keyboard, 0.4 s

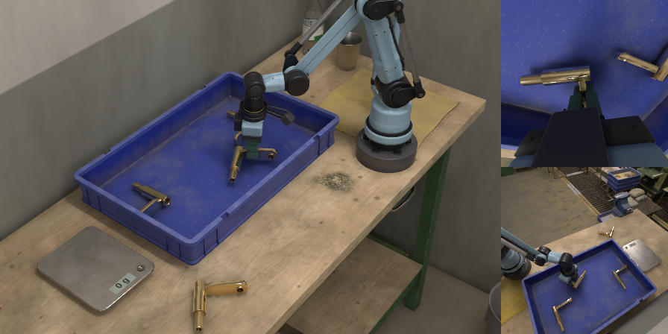R -11 1169 1493, -3 100 8, 9 -7 99, 11. Camera 1213, -1 63 77, 100 1 0

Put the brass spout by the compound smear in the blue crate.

> a1 f12 z40
